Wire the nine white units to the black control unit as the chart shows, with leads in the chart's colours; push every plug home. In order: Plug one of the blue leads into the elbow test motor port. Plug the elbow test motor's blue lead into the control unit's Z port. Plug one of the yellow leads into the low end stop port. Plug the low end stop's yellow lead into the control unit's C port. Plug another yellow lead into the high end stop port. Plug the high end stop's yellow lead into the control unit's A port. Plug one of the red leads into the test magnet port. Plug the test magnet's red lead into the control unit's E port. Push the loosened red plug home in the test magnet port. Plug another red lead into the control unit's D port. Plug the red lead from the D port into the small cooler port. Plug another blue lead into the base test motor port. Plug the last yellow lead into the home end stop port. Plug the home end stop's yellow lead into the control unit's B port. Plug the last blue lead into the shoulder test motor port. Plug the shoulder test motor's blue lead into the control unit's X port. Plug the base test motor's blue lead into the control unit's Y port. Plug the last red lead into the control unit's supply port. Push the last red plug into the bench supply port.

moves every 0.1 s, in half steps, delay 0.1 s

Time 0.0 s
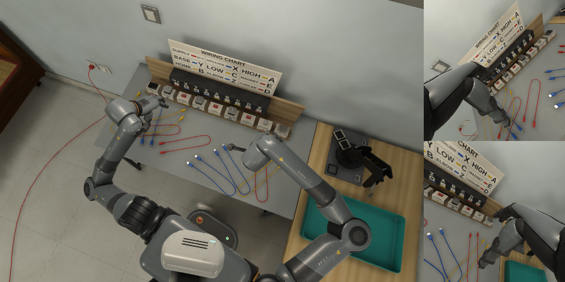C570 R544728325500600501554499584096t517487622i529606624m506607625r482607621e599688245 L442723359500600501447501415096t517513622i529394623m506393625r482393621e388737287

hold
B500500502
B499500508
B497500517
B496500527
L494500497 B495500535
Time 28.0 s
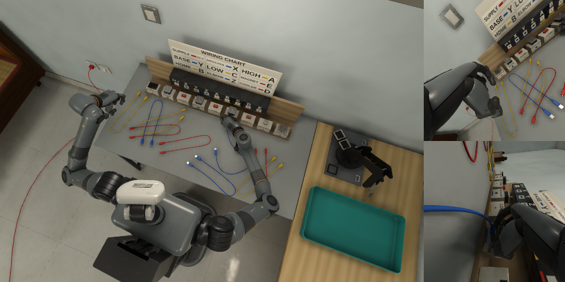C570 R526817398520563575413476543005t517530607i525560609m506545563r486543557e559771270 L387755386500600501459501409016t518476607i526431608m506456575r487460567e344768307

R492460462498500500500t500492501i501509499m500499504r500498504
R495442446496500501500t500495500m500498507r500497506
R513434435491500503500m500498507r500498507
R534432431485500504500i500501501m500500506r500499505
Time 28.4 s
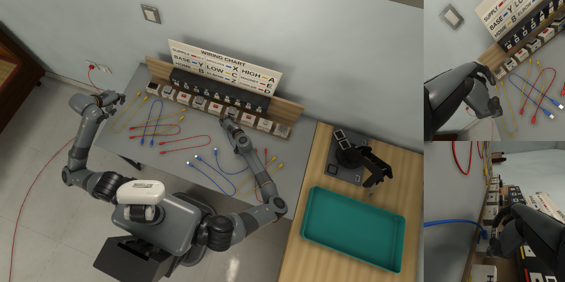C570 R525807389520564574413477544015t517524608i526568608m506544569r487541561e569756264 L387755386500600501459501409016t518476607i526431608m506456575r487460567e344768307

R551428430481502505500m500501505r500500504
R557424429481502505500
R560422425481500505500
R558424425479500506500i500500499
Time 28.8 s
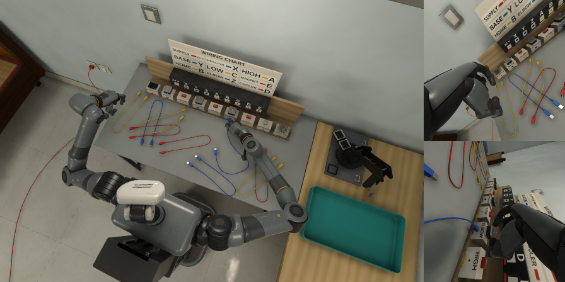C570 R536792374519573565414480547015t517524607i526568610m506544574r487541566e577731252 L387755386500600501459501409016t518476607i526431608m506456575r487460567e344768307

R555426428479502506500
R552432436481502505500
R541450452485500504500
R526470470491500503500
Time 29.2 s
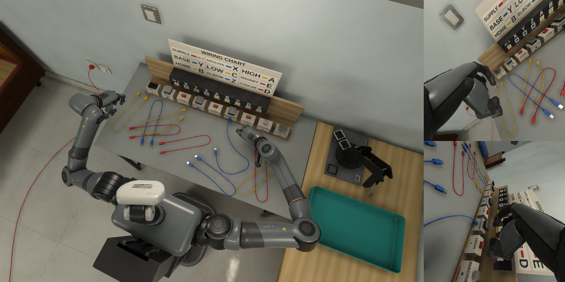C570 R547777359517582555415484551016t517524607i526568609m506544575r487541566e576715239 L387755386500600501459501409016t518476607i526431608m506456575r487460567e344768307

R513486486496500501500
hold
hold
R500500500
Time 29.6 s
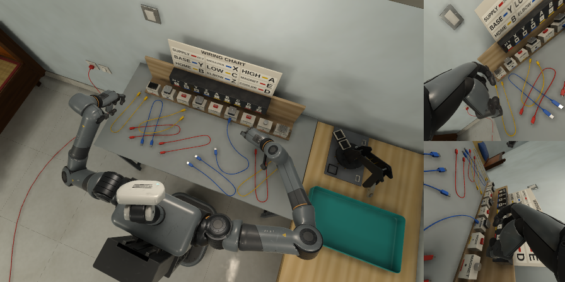C570 R549774356516584552415484551016t517524607i526568609m506544575r487541566e576714237 L387755386500600501459501409016t518476607i526431608m506456575r487460567e344768307

R498502500i500501500
R486510498500496500500
R468524494500490500500
R443546492500482500500
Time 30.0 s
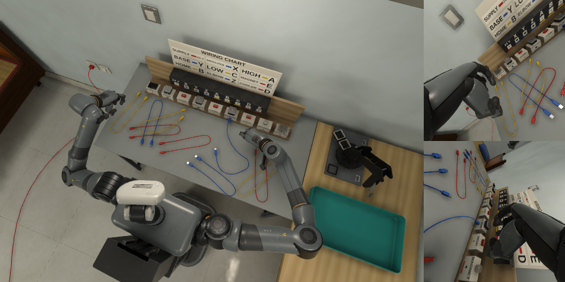C570 R546777355514584553414484548016t517524607i526569609m506544575r487541566e576715238 L387755386500600501459501409016t518476607i526431608m506456575r487460567e344768307

R419566490500474500500
R404576489500470498500
R398578488500468498500
R399578486500468500500
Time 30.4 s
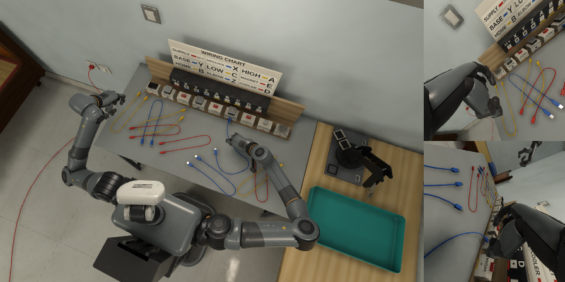C570 R529790354505583555406485532016t517524607i526569609m506544575r487541566e577721244 L387755386500600501459501409016t518476607i526431608m506456575r487460567e344768307

R401578487500468500500
R413578489500472500500
R428578492500478500500
R456574494500486500500
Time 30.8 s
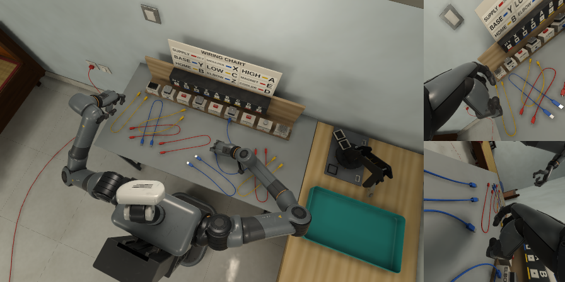C570 R507810351493584555401486509016t517524607i526569609m506544575r487541566e576737257 L387755386500600501459501409016t518476607i526431608m506456575r487460567e344768307

R480562497
R494536497500498500500
R498512498
hold
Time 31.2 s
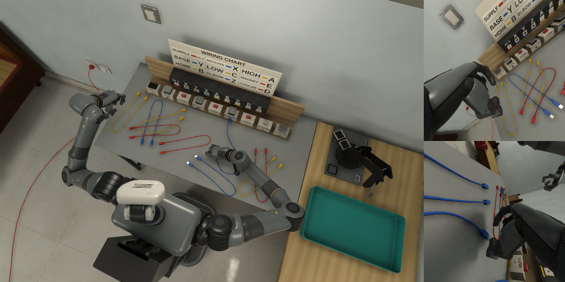C570 R504818350491583554401486506016t517524607i526569609m506544575r487541566e575743259 L387755386500600501459501409016t518476607i526431608m506456575r487460567e344768307

hold
R500506500
R500514500500502500500
R500524500
R498530502500502500500t500502500i500498500
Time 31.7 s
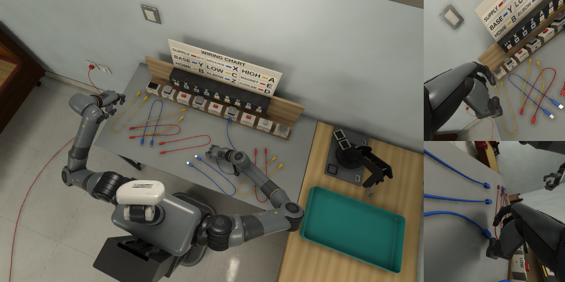C570 R504821350491584554401486507016t517524607i526569609m506544575r487541566e574746259 L387755386500600501459501409016t518476607i526431608m506456575r487460567e344768307

R498526500498502502500t500505500i500495500
R498516500
R500508500500502500500i500495500
Ri500495500
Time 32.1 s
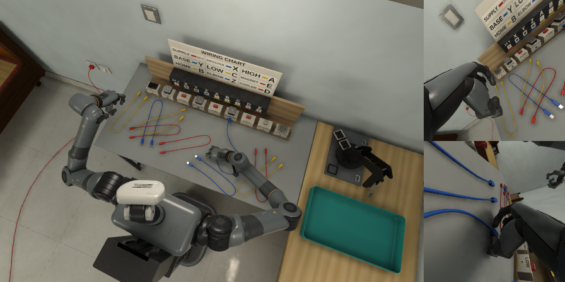C570 R504825351492584554401485508009t517528607i526564609m506544575r487541566e573749259 L387755386500600501459501409016t518476607i526431608m506456575r487460567e344768307

Ri499495500
Rt501502500i500495500
Rt501503500i500496500
Rt500503500i499496500
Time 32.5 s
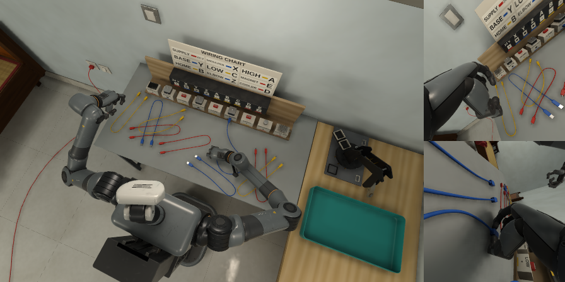C570 R504825350492584554401485508005t517530607i525559609m506544575r487541566e573749259 L387755386500600501459501409016t518476607i526431608m506456575r487460567e344768307

Rt501501499i500498499
Rt501507497i499493496m500500498r500500498
R502500500t502514494i499487492m500500497r500500497
R500488500t502516493i499486491m500500497
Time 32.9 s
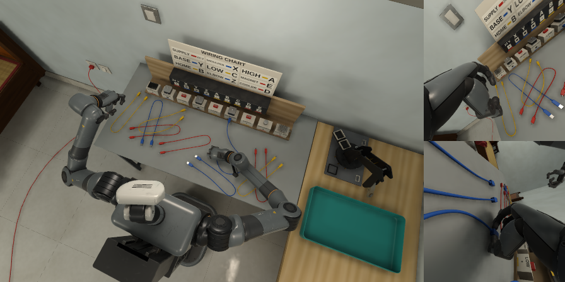C570 R504825350492584554401485508003t517531607i525557608m506544573r487541565e573749259 L387755386500600501459501409016t518476607i526431608m506456575r487460567e344768307

R500470502i499486492m500500497r500500497
R499444506t502510496i499489495m500500497r500500497
R495424515500504500500t501507497i499492496m500500497
R483420540500512500500m500500497r500500497
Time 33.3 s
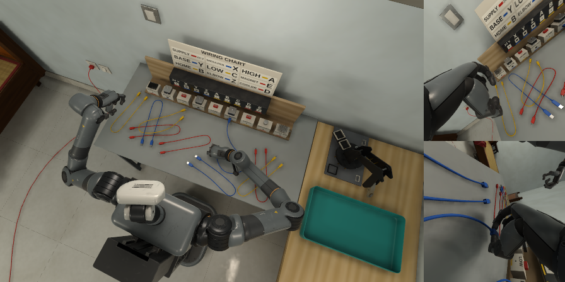C570 R504814352493584554402485510002t517531607i525557609m506544569r487541561e575740260 L387755386500600501459501409016t518476607i526431608m506456575r487460567e344768307

R472428566500518500500t502508497m500500497
R462440589500522498500t502510496i499490494m500500497r500501497
R460448603500526498500t502507497i500492496m500500497
R455450606500530498500t502509496i499491495m500500497r500501498
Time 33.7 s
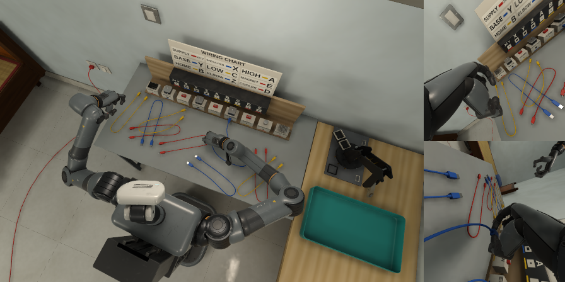C570 R497801369502584555404486525002t517531607i525557609m506544565r487542558e570726278 L387755386500600501459501409016t518476607i526431608m506456575r487460567e344768307

R457450608500530498500t502511495i499489493m500501498r500501499
R460450613502530498500t502513494i499488492r500501499
R463452617502528498500t503515493i499486491
R476458616500524498500t503516492i499485490
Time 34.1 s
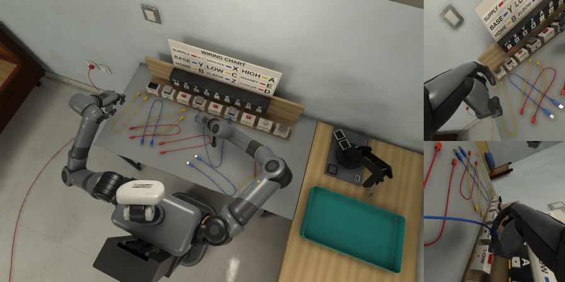C570 R488791394514584553412486545003t516531607i525557609m506545563r486543557e552710299 L387755386500600501459501409016t518476607i526431608m506456575r487460567e344768307

R490470606500518498500t504517492i499484490
R504482584502510500500
R512492561502504500500
R514498537
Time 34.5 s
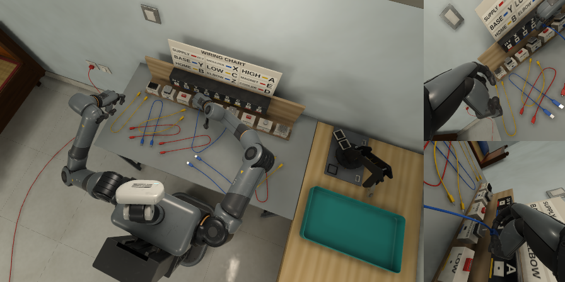C570 R488786412519584552416487553003t517532607i525557609m506545563r486543556e540710308 L387755386500600501459501409016t518476607i526431608m506456575r487460567e344768307

R511502520
R505502509t503515492i499486490
Rt502511495i499490493m500500499
Rt501507497i499492495
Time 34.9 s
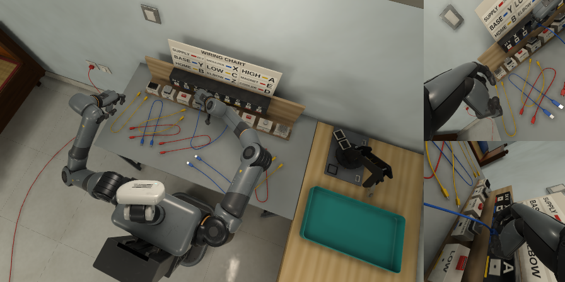C570 R489786415519583552416487553003t517532607i525557609m506545563r486543556e540712309 L387755386500600501459501409016t518476607i526431608m506456575r487460567e344768307

hold
hold
R500502500500500502500m500500501
R500504502501500504500
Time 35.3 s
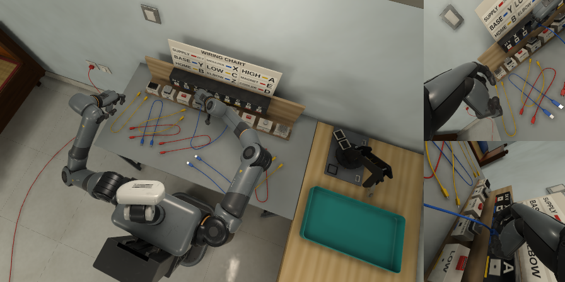C570 R489786415519583552416486553003t516531607i525557609m506545562r486543556e540712309 L387755386500600501459501409016t518476607i526431608m506456575r487460567e344768307

R500506502501498506500
R502508502501498506500
R503506505501498504500
R503502507
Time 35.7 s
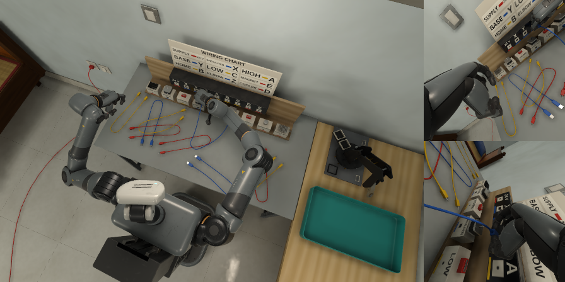C570 R489788416515584553416482552003t516531607i525557609m506545563r486543556e542718308 L387755386500600501459501409016t518476607i526431608m506456575r487460567e344768307

R503500509
R502500511
R504500511504500499500
R505498509509500497500
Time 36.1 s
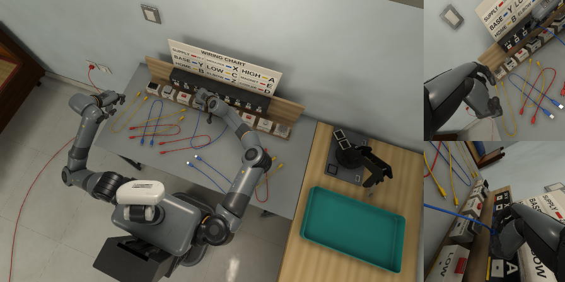C570 R490788418515583554416482551003t517531607i525557609m506545563r486543556e542720309 L387755386500600501459501409016t518476607i526431608m506456575r487460567e344768307

R503498505513500494500
R504500503517500493500t502509497
R502500500522500492500t502510496i499490494
R502500500519500493500t502512495i499489493
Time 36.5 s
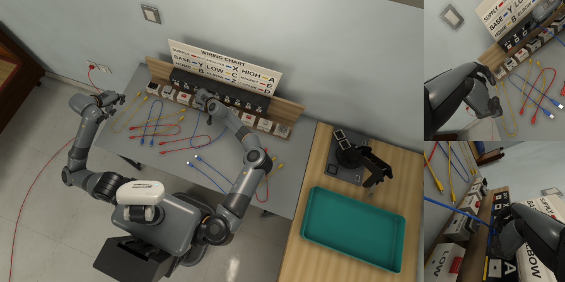C570 R490788419519575563415480549003t517531607i525557609m506545563r486543556e544723307 L387755386500600501459501409016t518476607i526431608m506456575r487460567e344768307

R502500500515500495500t502511495
R502500500511500496500t502508497i499492495
Rt502510496i499490494
Rt502512495i499489493
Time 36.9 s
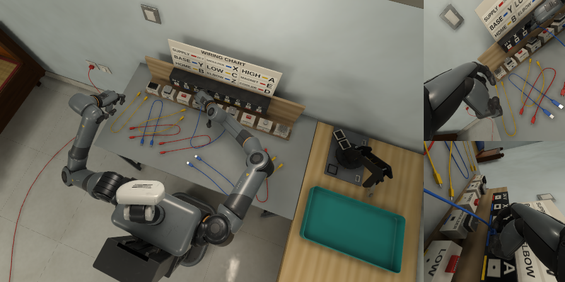C570 R490788419521569569414479547003t517531607i525557609m506545563r486543556e546727306 L387755386500600501459501409016t518476607i526431608m506456575r487460567e344768307

Rt503514494i499487492
Rt503515493i499486490
R504498501t503517492i499484490
R504498503
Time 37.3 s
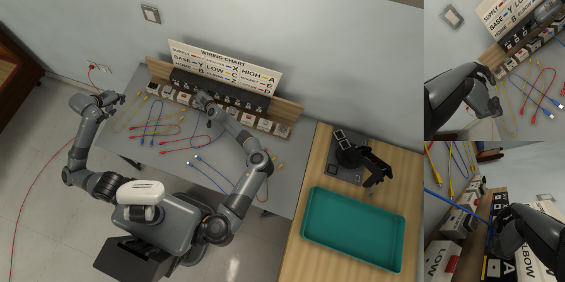C570 R490788419520569569414479547003t517531607i525557609m506545563r486543556e546727306 L387755386500600501459501409016t518476607i526431608m506456575r487460567e344768307

R507498507
R510498512
R513498517500502500500
R513498517
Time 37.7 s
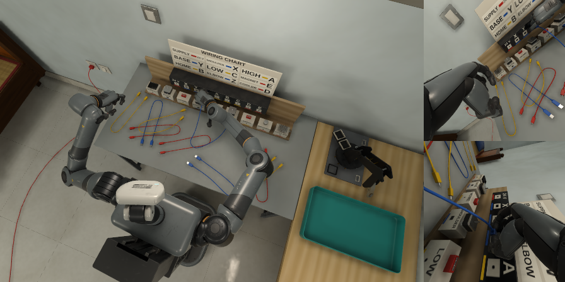C570 R491787420520570569414479547003t517532607i525557609m506545563r486543556e546728307 L387755386500600501459501409016t518476607i526431608m506456575r487460567e344768307

R513498517
hold
R512500510
hold
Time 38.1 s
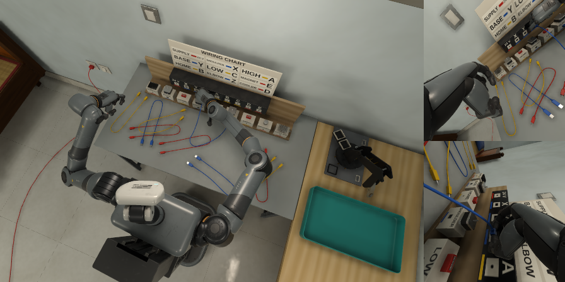C570 R491787421521570569414479547003t517532607i525557609m506545563r486543556e545728307 L387755386500600501459501409016t518476607i526431608m506456575r487460567e344768307

hold
hold
R510500504t502514494i499487492 L517508505502510502500t500501500
R508500499t501505498i500495497 L535518510505524505500
Rt500499500i500501500 L560534515510542510500
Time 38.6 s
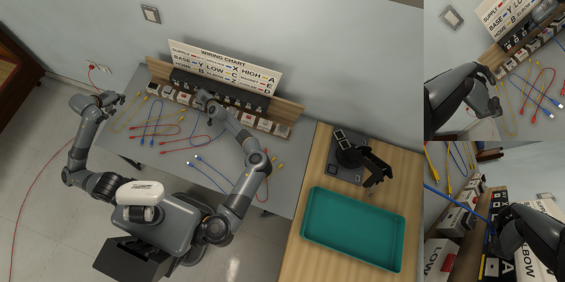C570 R491787421521569569414479547003t517532607i525557609m506545563r486543556e546728307 L389756386499600502454501411016t517476607i526431608m506456575r487460567e344768307

R506498499t500498500 L584546519516558511500
R501490492t500497500i500501500 L598554521520568512500
R498480479t500497500i500501500 L600558521523572508500
R497464459t500495500i500505499m500500501r500500501 L600558521526574504500
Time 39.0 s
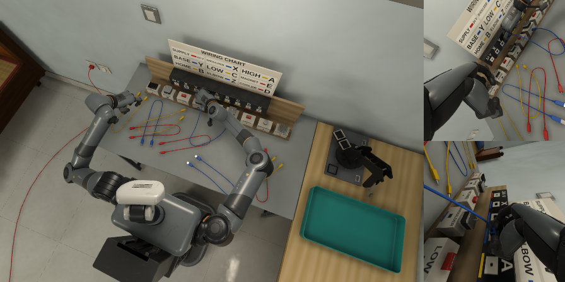C570 R492786420521569569415478548006t517530607i525560610m506545563r486543556e547724306 L407766391494599515420504440017t517477607i526431609m506456575r487460567e346769311

R504456440498500502500t500493502i501510499m500499505r500499505 L600558521526576501500
R531464428496500501500t501496500m500498507 L598558521527576499500
R558482425491500503500i500504500m500499508r500499505 L597560523525574494500
R579492420489500502500m500500506r500499505 L597570525524574490500e549526543
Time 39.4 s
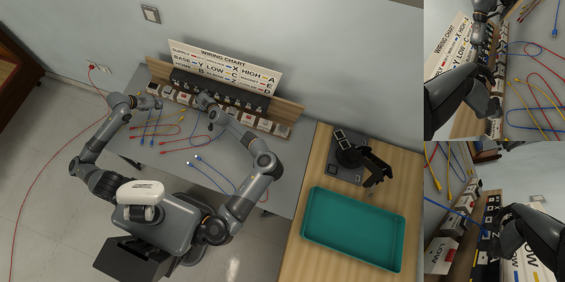C570 R494778409521570568415479548016t517524608i526569609m506544568r487542560e553714300 L425777396504595532401509485017t518477607i526431609m506456575r487460567e350770317

R587496418489500502500m500500504r500499505 L597580527522574488500e559530545
R590494416489500502500m500500502 L589602526520568487500e566534540
R588494414487500504500 L575618521519558487500
R588494414487500504500 L551618513512540490500
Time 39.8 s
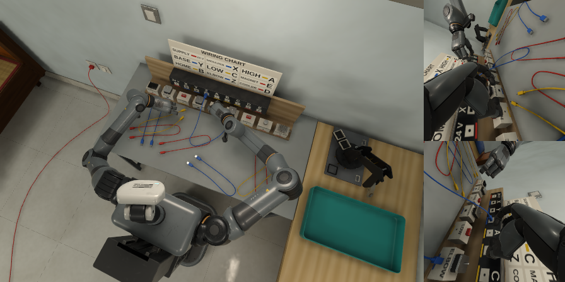C570 R514776389520575563415481550016t518524607i526569609m506544574r487541566e569709276 L448798403532587538411514544017t518477607i526431609m506456575r487460567e365778328

R588496414489500502500 L527604507505522493500
R588496414489500502500 L510574502503510496500
R588494414489500502500 L502544498
R585494417489500504500 L500520498
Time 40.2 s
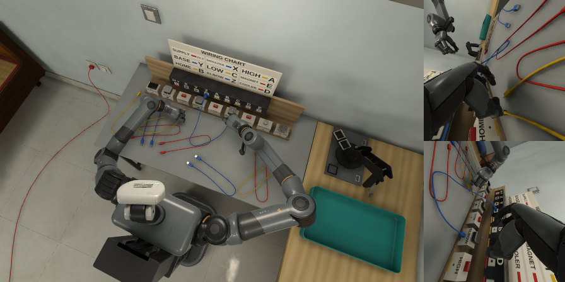C570 R533775371519580557416483551016t518524607i526569609m506544574r487541566e575709253 L454817405542584536420515558017t518477607i526431609m506456575r487460567e371782328

R578496424489500504500
R561498444
R539500464494500501500
R517500485
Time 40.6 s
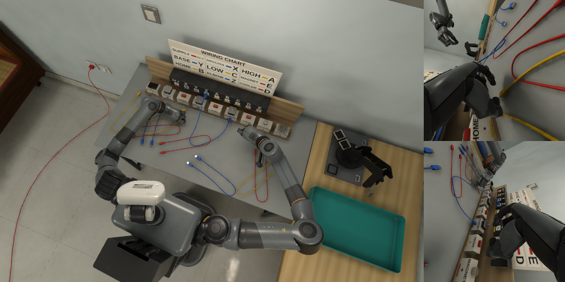C570 R548774357517583553416484552016t518524607i526569609m506544574r487541566e575709239 L454819404541584536420515558017t518477607i526431609m506456575r487460567e371782328

hold
R500502500
hold
L500502500
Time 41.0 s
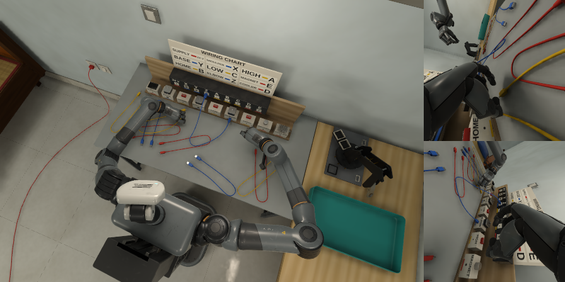C570 R549775356517584552416485553016t518524607i526569609m506544574r487541566e575709239 L454819404541584536420515558017t518477607i526431609m506456575r487460567e371782328

L504508499500496500500
L510516500500494500500t500497500i500502500
L510524500t500495500i500504500
L506528499500498500500i500504500
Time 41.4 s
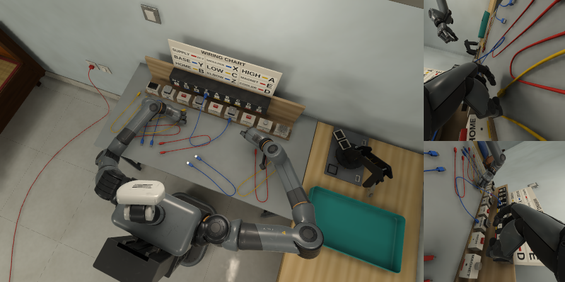C570 R549775356517584552416485553016t518524607i526569609m506544574r487541566e575709239 L456822405540584537418515555013t518474607i526433609m506456575r487460567e372783328

L502524498500498500500i500504500
L500516500t500498500i500504500
Li500504500
Lt500498500i500504500
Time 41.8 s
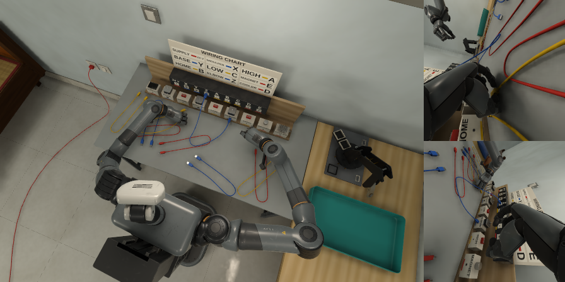C570 R549774356517584552416485553016t518524607i526569609m506544574r487541566e575709239 L456825405540584537418515555007t517471607i525438609m506456575r487460567e373784327

Lt500497500i499504500
Li499504500
Lt500497501i499504501
Lt500497501i499504501
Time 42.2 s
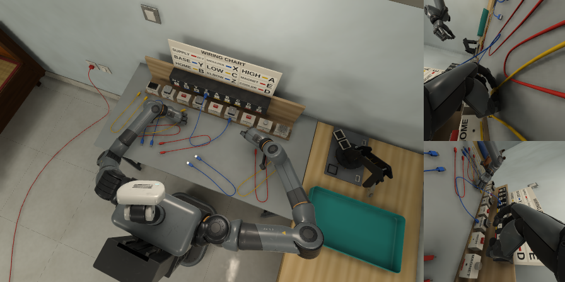C570 R549775356517584552416485553016t518524607i526569609m506544574r487541566e575709239 L456825404540584537418515555003t517468607i525443608m506456575r487460567e373784327

Lt500501500i500499500
Lt501494497i499505497m500500498r500500499
L498500502t502488493i499511493m500500497r500500497
L494474501t503484492i499515491m500500497
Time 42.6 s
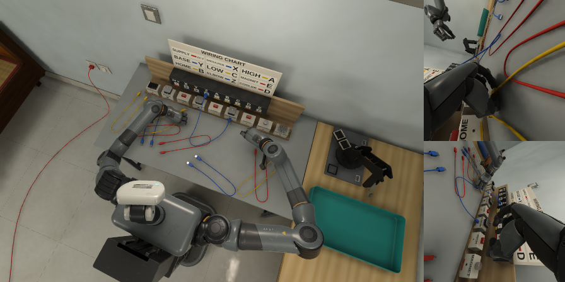C570 R549775356517584552416485553016t518524607i526569609m506544574r487541566e575709239 L456825404540584537418515555000t517467607i525444608m506456573r487460565e373784327

L486446502502496498500t503487493i499513492m500500497r500500497
L467428500507490495500t502489496i499510495m500500497r500500497
R500498498 L449424501510486492500t501493497i499507496m500500497r500500497
L426422503510484490500t501492497i499508496m500500497r500500497
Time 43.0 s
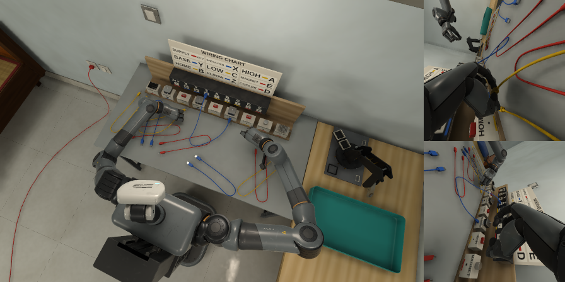C570 R549775356517584552416485553016t518524607i526569609m506544574r487541566e575709239 L450811405540581543415515550000t517467607i525444609m506456569r487460561e366782323

L405424508512482490500t502490495i499510494m500500497r500500497
L395424508514480490500t502488495i499511493m500500497
L389424509514480488500t503487494i499513492m500500497r500499498
L387424509514480490500t503485493i499514491m500500497
